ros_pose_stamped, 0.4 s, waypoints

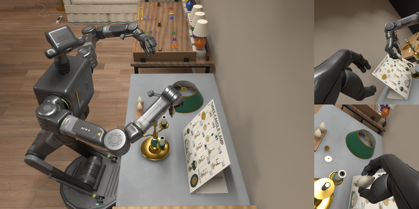R 538 31 285, 0 0 -100, 12 99 0, 24, tips 15 27 124, 24 66 125, 7 67 125, -10 42 56, -22 42 51. L 364 373 395, 48 -52 -70, -48 51 -71, 40, tips 15 -19 125, 23 -74 126, 6 -74 125, -10 -40 66, -21 -39 60. Base. Camera 612 -890 1197, -12 72 -69, 99 16 0
right_pose: {position: {x: 0.5384, y: 0.0306, z: 0.2849}, orientation: {x: 0.060, y: 0.998, z: 0.002, w: 0.002}}
right_gripper: {position: 0.0243}
right_thumb: {thumb_x: 0.0154, thumb_y: 0.0271, thumb_z: 0.1239}
right_index: {index_x: 0.0239, index_y: 0.0660, index_z: 0.1251}
right_middle: {middle_x: 0.0065, middle_y: 0.0666, middle_z: 0.1250}
right_ring: {ring_x: -0.0100, ring_y: 0.0419, ring_z: 0.0562}
right_little: {little_x: -0.0220, little_y: 0.0422, little_z: 0.0507}
left_pose: {position: {x: 0.3638, y: 0.3730, z: 0.3952}, orientation: {x: -0.338, y: 0.859, z: -0.358, w: 0.141}}
left_gripper: {position: 0.0397}
left_thumb: {thumb_x: 0.0149, thumb_y: -0.0194, thumb_z: 0.1247}
left_index: {index_x: 0.0233, index_y: -0.0742, index_z: 0.1259}
left_middle: {middle_x: 0.0063, middle_y: -0.0740, middle_z: 0.1255}
left_ring: {ring_x: -0.0097, ring_y: -0.0402, ring_z: 0.0662}
left_little: {little_x: -0.0210, little_y: -0.0393, little_z: 0.0597}
base: {forward: 0.0000, left: 0.0000, turn_left: 0.000}

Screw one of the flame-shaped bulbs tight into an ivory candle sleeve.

right_pose: {position: {x: 0.5206, y: -0.0554, z: 0.2822}, orientation: {x: -0.030, y: 1.000, z: 0.001, w: 0.000}}
right_gripper: {position: 0.0096}
right_thumb: {thumb_x: 0.0163, thumb_y: 0.0370, thumb_z: 0.1212}
right_index: {index_x: 0.0230, index_y: 0.0599, index_z: 0.1235}
right_middle: {middle_x: 0.0064, middle_y: 0.0615, middle_z: 0.1233}
right_ring: {ring_x: -0.0105, ring_y: 0.0414, ring_z: 0.0569}
right_little: {little_x: -0.0217, little_y: 0.0422, little_z: 0.0505}
left_pose: {position: {x: 0.3638, y: 0.3733, z: 0.3951}, orientation: {x: -0.338, y: 0.859, z: -0.358, w: 0.141}}
left_thumb: {thumb_x: 0.0151, thumb_y: -0.0197, thumb_z: 0.1247}
left_index: {index_x: 0.0233, index_y: -0.0737, index_z: 0.1259}
left_middle: {middle_x: 0.0063, middle_y: -0.0741, middle_z: 0.1254}
left_ring: {ring_x: -0.0098, ring_y: -0.0408, ring_z: 0.0655}
left_little: {little_x: -0.0217, little_y: -0.0393, little_z: 0.0592}
base: {forward: 0.0001, left: 0.0000, turn_left: 0.000}
